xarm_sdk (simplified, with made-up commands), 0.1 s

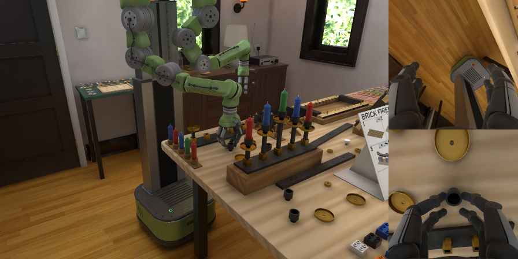R 485 2 28, 0 0 -100, -24 -97 0, 27, tips 19 -20 147, 18 23 147, -18 20 146, -18 -21 146. L 129 465 127, 0 0 -100, 70 -71 0, 126, tips 18 74 147, 18 -74 147, -18 -74 147, -18 74 147. Base. Camera 1305 -827 599, -73 56 -40, 61 79 -2
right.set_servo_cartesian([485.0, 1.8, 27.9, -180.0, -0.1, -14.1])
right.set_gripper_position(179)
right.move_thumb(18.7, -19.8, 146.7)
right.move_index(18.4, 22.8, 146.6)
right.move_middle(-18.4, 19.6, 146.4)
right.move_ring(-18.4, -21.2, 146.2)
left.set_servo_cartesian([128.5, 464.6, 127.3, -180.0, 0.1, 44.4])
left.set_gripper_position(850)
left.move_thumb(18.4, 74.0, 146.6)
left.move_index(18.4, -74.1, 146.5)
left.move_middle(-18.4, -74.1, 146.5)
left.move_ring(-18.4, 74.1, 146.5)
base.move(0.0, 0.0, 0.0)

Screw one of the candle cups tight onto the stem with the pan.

right.set_servo_cartesian([484.9, 1.7, 27.9, -180.0, -0.1, -14.1])
right.set_gripper_position(196)
right.move_thumb(18.7, -21.4, 146.5)
right.move_index(18.4, 23.9, 146.3)
right.move_middle(-18.4, 15.6, 146.3)
right.move_ring(-18.4, -17.2, 146.2)
left.set_servo_cartesian([128.6, 464.5, 127.3, -180.0, 0.2, 44.4])
